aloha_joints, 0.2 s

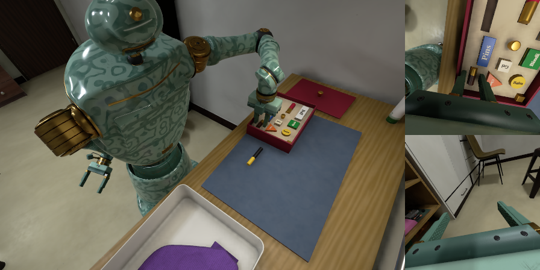R joints -34 -1 -29 39 46 121 149, -132 -323 497, 36 -89 -28, -93 -36 -4, 110. L joints 84 74 -67 136 -134 116 115, 410 299 790, -1 0 -100, 100 5 -1, 28. Torso joints 142. Base. Camera 657 -242 1367, -50 45 -74, 74 67 -9
[1.468, 1.294, -1.164, 2.373, -2.331, 2.017, 2.003, 0.26, -0.595, -0.019, -0.513, 0.686, 0.799, 2.116, 2.603, 1.00, 0.142, 0.000, 0.000, 0.000]

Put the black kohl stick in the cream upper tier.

[1.512, 1.281, -1.146, 2.375, -2.314, 2.074, 1.987, 0.26, -0.595, -0.019, -0.513, 0.686, 0.799, 2.116, 2.603, 1.00, 0.142, 0.000, 0.000, 0.000]
